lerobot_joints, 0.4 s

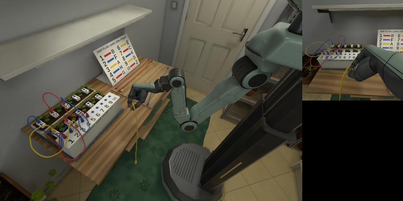R joints -29 20 143 -5 -113 51, 511 258 1055, 16 56 -82, 97 -26 1, 0, tips 19 43 149, 21 70 151, 8 54 76, -13 51 67. Torso joints 569. Base. Camera 237 674 1613, 27 -64 -72, -88 -47 9
{"j1.pos": -28.5, "j2.pos": 19.6, "j3.pos": 143.5, "j4.pos": -5.4, "j5.pos": -113.2, "j6.pos": 51.2, "grip.pos": 0, "thumb_x.pos": 18.7, "thumb_y.pos": 42.9, "thumb_z.pos": 148.9, "index_x.pos": 21.3, "index_y.pos": 70.1, "index_z.pos": 150.7, "middle_x.pos": 8.4, "middle_y.pos": 53.5, "middle_z.pos": 75.6, "ring_x.pos": -13.4, "ring_y.pos": 51.5, "ring_z.pos": 67.5, "t1.pos": 569.5, "forward.pos": 0.0, "left.pos": 0.0, "turn_left.pos": 0.0}

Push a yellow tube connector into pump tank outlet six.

{"j1.pos": -32.7, "j2.pos": 26.3, "j3.pos": 127.5, "j4.pos": -14.7, "j5.pos": -108.4, "j6.pos": 52.3, "grip.pos": 0, "thumb_x.pos": 20.3, "thumb_y.pos": 58.6, "thumb_z.pos": 144.1, "index_x.pos": 23.5, "index_y.pos": 55.2, "index_z.pos": 145.6, "middle_x.pos": 8.4, "middle_y.pos": 53.6, "middle_z.pos": 76.4, "ring_x.pos": -13.4, "ring_y.pos": 51.7, "ring_z.pos": 68.1, "t1.pos": 569.4, "forward.pos": 0.1, "left.pos": 0.0, "turn_left.pos": 0.0}
